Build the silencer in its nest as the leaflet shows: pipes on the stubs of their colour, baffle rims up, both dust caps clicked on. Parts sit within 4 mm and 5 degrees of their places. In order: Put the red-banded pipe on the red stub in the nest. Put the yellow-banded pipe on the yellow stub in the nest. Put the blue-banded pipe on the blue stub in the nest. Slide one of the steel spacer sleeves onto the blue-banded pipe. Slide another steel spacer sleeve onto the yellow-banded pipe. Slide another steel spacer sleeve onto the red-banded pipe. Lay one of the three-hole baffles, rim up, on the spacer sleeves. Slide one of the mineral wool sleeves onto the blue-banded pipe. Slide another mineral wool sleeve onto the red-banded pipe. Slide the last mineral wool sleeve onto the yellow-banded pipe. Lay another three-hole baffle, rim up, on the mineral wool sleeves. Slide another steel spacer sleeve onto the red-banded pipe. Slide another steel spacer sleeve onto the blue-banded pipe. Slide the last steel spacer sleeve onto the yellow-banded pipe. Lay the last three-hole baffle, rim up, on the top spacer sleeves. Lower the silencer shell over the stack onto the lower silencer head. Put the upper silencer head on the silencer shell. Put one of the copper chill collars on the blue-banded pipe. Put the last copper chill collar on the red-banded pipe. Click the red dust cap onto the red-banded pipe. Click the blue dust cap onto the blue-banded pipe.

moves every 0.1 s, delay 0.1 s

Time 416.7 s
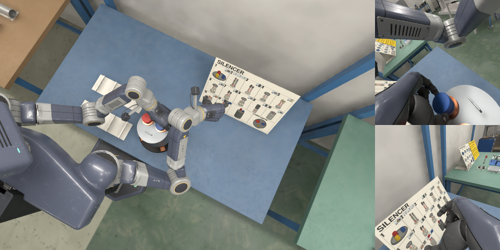C580 R529730319514576563598500479044t515507625i515587626m506544574r490540566l479539560e489746236 L472748296496600493420501560023t516480624i514431625m507454562r490456555l478458551e397746306

Lt501479495i503519494
Lt500495499i501505499
Lt500501500i500499500
Lt500502500i500498500
Lt500503500i500497500
Lt500504500i500495500m500500501r500501501l500500501
Lt499508500i500490500m500501505r500502504l500502504
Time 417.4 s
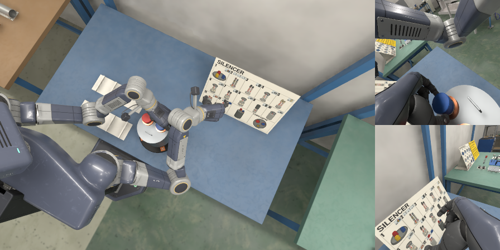C580 R529730319514576563598500479044t515507625i515587626m506544574r490540566l479539560e489746236 L472748296496600493420501560027t516483624i514428625m507454562r490456555l478458551e397745306

Lt499505500m500501506r500503504l500501503
Lt499502500i501495500m500502508r500502507l500501504
Lm500501507l500500503
Lr500500504l500500503
